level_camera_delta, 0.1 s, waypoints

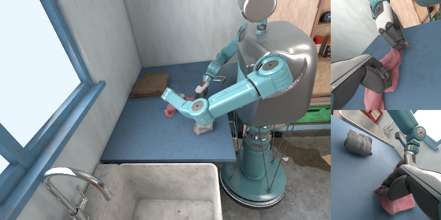R 100 751 1010, -9 99 -5, -87 -10 -48, 1, tips 17 38 124, 21 53 126, 9 54 126. L -21 767 994, 4 99 10, -36 11 -92, 7, tips 17 -40 120, 21 -57 122, 4 -66 123. Base. Camera 1634, -11 61 79, 99 17 0

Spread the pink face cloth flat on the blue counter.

R500499500500500500499t503538479i497472485m496486492 L500500500500500500540t498524504i500481503m500485502 B500501500
